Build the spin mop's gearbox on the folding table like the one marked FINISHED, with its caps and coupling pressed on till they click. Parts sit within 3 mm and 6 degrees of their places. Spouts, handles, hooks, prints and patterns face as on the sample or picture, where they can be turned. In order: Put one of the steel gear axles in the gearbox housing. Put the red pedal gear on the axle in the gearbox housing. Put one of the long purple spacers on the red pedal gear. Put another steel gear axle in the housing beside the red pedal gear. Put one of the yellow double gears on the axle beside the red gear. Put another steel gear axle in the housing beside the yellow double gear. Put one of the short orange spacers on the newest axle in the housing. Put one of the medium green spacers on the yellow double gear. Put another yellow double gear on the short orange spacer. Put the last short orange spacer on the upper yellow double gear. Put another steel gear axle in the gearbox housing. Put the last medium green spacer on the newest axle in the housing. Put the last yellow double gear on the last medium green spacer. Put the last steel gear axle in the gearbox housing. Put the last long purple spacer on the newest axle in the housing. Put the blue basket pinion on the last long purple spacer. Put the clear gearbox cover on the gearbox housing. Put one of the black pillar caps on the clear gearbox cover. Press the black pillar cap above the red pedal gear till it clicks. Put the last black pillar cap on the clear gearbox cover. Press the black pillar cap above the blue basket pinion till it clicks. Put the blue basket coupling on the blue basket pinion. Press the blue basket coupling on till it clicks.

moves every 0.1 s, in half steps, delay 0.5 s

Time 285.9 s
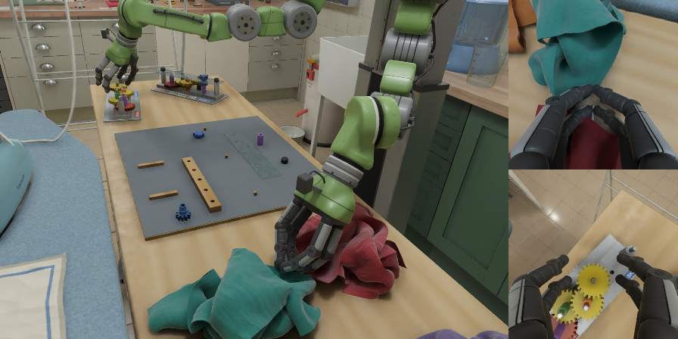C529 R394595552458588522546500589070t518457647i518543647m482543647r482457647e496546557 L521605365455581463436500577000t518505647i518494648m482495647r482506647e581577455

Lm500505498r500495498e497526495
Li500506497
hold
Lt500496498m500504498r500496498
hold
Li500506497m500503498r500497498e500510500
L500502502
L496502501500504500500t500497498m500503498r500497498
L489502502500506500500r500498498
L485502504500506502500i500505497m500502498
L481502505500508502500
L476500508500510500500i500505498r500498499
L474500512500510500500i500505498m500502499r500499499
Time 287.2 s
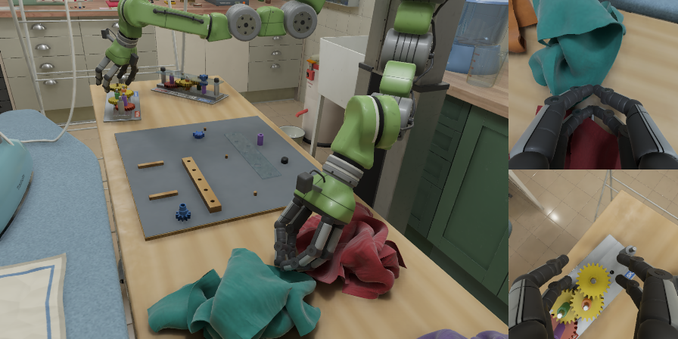C529 R394595552458588522546500589070t518457647i518543647m482543647r482457647e496546557 L521605366455581463437500577000t518506647i518494647m482494646r482506646e581577455

L473500514500510500500t500496498i500507498m500504499r500497499
L473500516500512500500t500494497i500510496m500508497r500493498
L474498520500512500500
L478498521500510500500t500493498m500509498r500492498
L488498514t500492497i500511495m500510496r500491496
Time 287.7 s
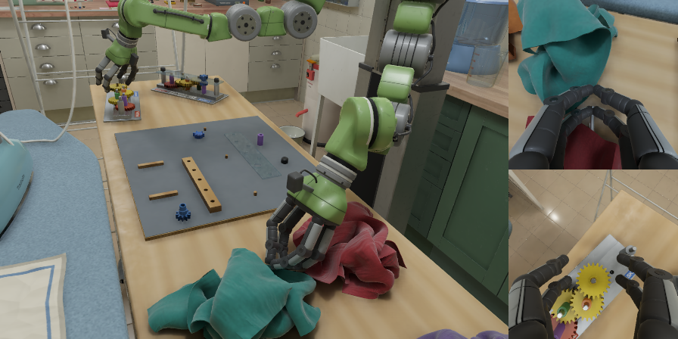C529 R394595552458588522546500589070t518457647i518543647m482543647r482457647e496546557 L516605367452581466442500582000t518506646i518493647m482494645r482506645e579580453

Lt500491496i500513494m500512495r500489495
Lt500490495i500515493m500514494r500488494
Li500516493m500515494r500486494
Lt500490496
hold
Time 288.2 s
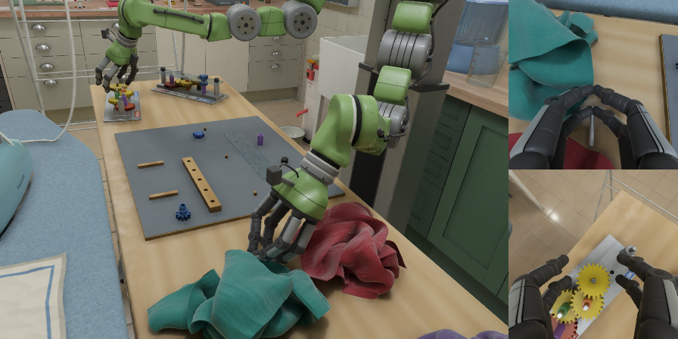C529 R394595552458588522546500589070t518457647i518543647m482543647r482457647e496546557 L510605371450581471450501587000t518505646i518494647m482494646r482505646e577580453

Lt500489496m500515493
Lt500489495r500485493
hold
hold
hold
hold
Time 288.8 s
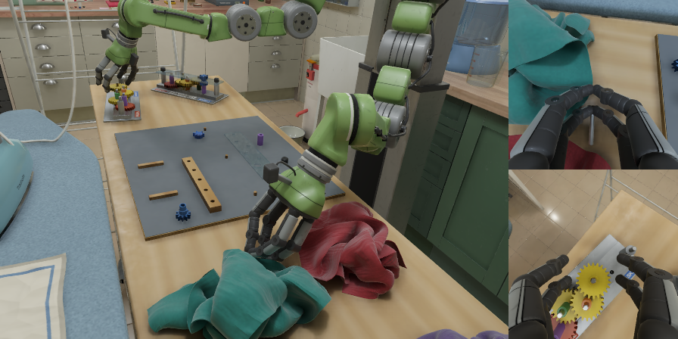C529 R394595552458588522546500589070t518457647i518543647m482543647r482457647e496546557 L510605371450581471450500587000t518505647i518494647m482495647r482505647e577580453

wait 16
L497502506502500500500
L492504511503500496500
L489504514505498495500
R502500500 L489504518505496493500
L487504520506494491500
L486504522506496491500
L489504518505496493500
L494504513505496495500t500490495r500486493
Lt500495497i500510495m500509495r500492496
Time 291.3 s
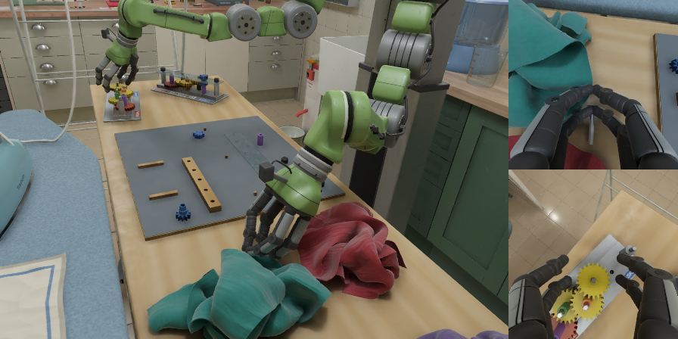C529 R394595552457588522546500589070t518457647i518543647m482543647r482457647e496546557 L508605373452583472449500586000t518505647i518494647m482494647r482505647e576580452

L499504506t500504499i500499498m500498498r500503499
Lt500510500i500491499m500491500r500510500e493516493
L502502502t500510500i500490500m500489500r500513501
Lm500489501
hold
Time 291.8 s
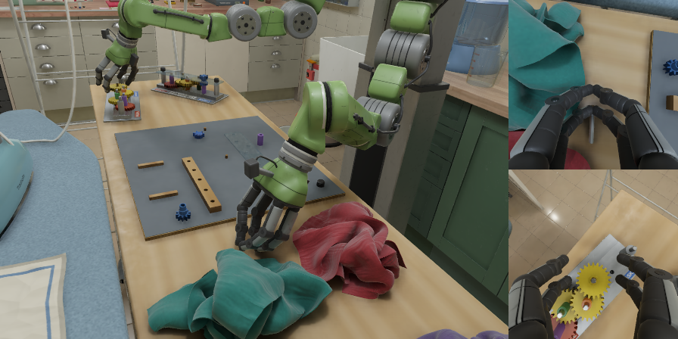C529 R394595552458588522546500589070t518457647i518543647m482543647r482457647e496546557 L505605377459587474446500584000t518505647i518494647m482494647r482505647e573579452

Lm500499500r500503500
hold
Lm500502500
Lr500499500
hold
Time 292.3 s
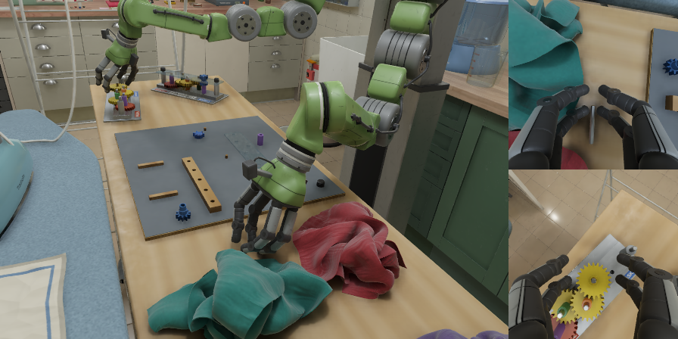C529 R394595552458588522546500589070t518457647i518543647m482543647r482457647e496546557 L505606377459587474446500584015t518516647i518485647m482483646r482516647e573579452

hold
L502490502
L502478502500500498500
L506466503506502491500
L511458506511502482500
L515458509519500473500
L518462513522500465500
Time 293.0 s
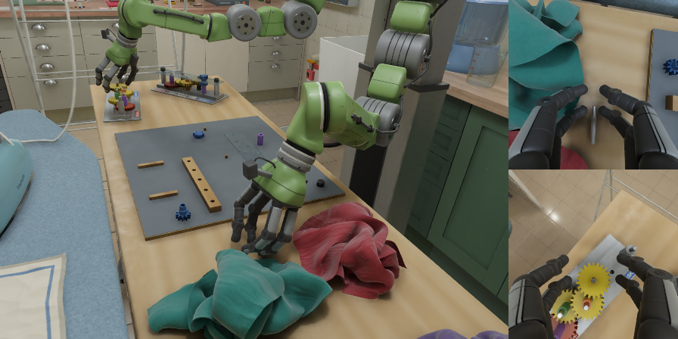C529 R394595552458588522546500589070t518457647i518543647m482543647r482457647e496546557 L505605377459587474446500584016t518516647i518484647m482484646r482516646e573579452

L518468513524500463500
L516476513522500465500
L514486511519500471500
L512496510514500478500
L509502508509500485500
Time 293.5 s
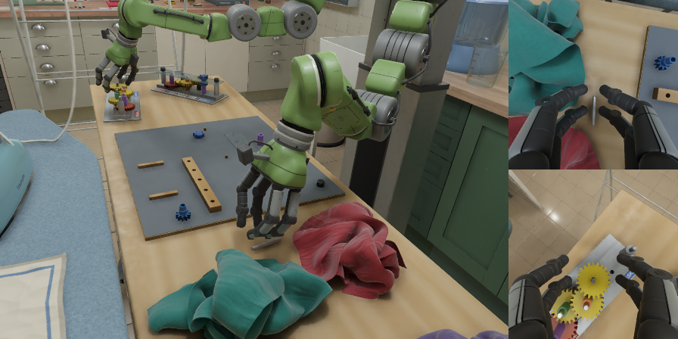C529 R394595552458588522546500589070t518457647i518543647m482543647r482457647e496546557 L509596380479597487447500585016t518516647i518484647m482484646r482516646e566570444

Re496500499 L505508505505500493500e494476497
hold
hold
hold
hold
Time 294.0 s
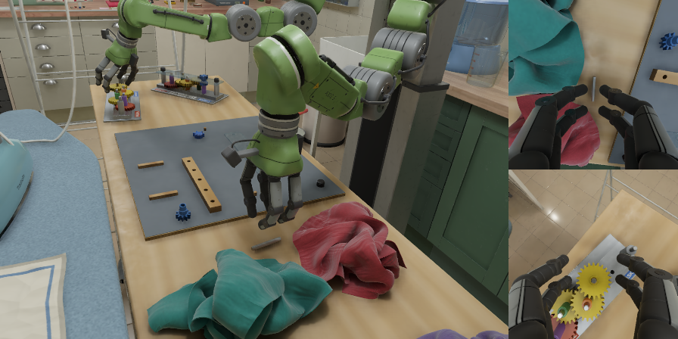C529 R394595552458588522546500589070t518457647i518543647m482543647r482457647e496546557 L512594382498600499447500585016t518516647i518484647m482484646r482516646e560557439

hold
Lt500508503i500492503m500492503r500508503
Lt500527506i500473505m500473506r500527506
Lt500541503i500455502m500455502r500545502
Lt500545497i500452497m500452497r500547497
Lt500532494r500533494
hold
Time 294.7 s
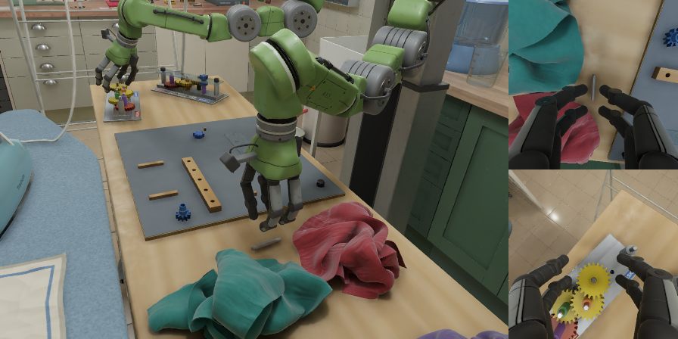C529 R394595552458588522546500589070t518457647i518543647m482543647r482457647e496546557 L512595382499600500447499585017t518516647i518484647m482484647r482516647e560555439

Li500494498m500494498
hold
Lr500501500
hold
L502492502
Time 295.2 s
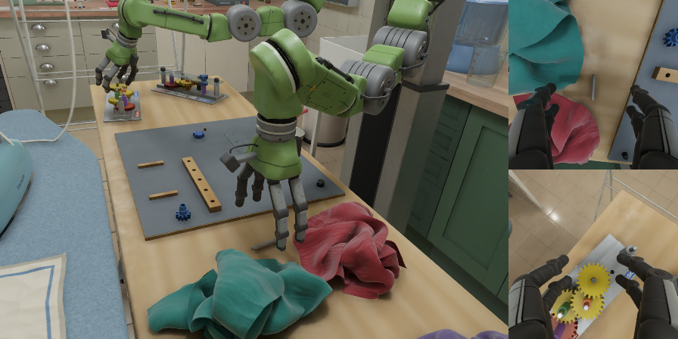C529 R394595552458588522546500589070t518457647i518543647m482543647r482457647e496546557 L512595382499600500447499585125t518571647i518429648m482430648r482570648e560555439

L502488502
L502502502
L504524501
L504540501500502498500
L502544500
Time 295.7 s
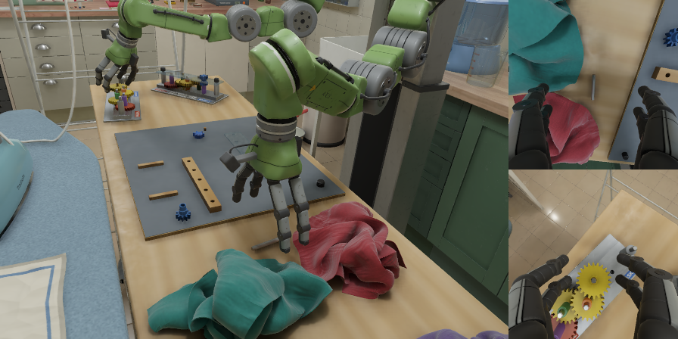C529 R394595552458588522546500589070t518457647i518543647m482543647r482457647e496546557 L512595382499600500447499585126t518574646i518426647m482426647r482574646e560555439

L502538502
L502530502498500502500t500496500i500503499m500503499r500497500
L502520502t500490500i500508499m500508499r500491500
L502512502t500487500i500511500m500511500r500488500
L502502502500502500500t500489500i500511500m500512500r500489500
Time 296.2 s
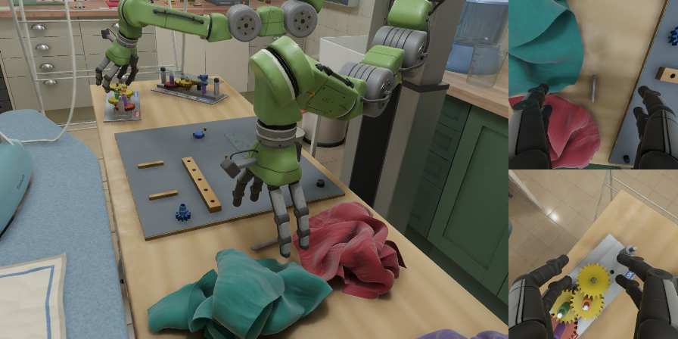C529 R394595552458588522546500589070t518457647i518543647m482543647r482457647e496546557 L513600382500600501447499585126t518574646i518426647m482426647r482574647e560558440

Lt500493500i500512500m500512500r500489500
Lt500495500i500511500m500512500r500489500
Lt500496500i500511500m500512500r500489500
Lt500495500i500512499m500512498r500489499
Lt500493500i500511495m500512493r500489495
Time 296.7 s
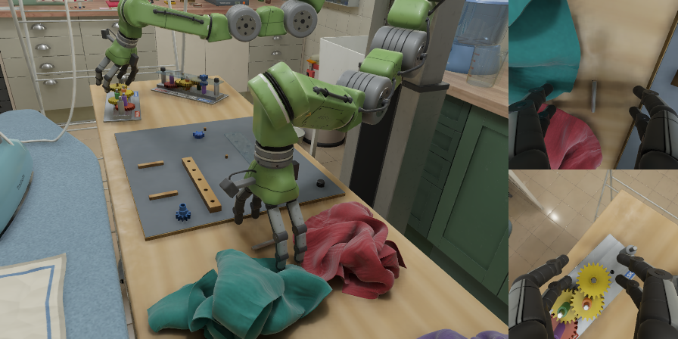C529 R394595552458588522546500589070t518457647i518543647m482543647r482457647e496546557 L512606382500600500448500585110t518562646i518436647m482436647r482563647e561561441

Lt500492500i500512490m500513488r500488490
Lt500491498i500513485m500512486r500487485
Lt500491495i500511489m500511491r500489489
Lt500491492i500510494m500510496r500490494
Lt500491488i500510498m500509499r500490498
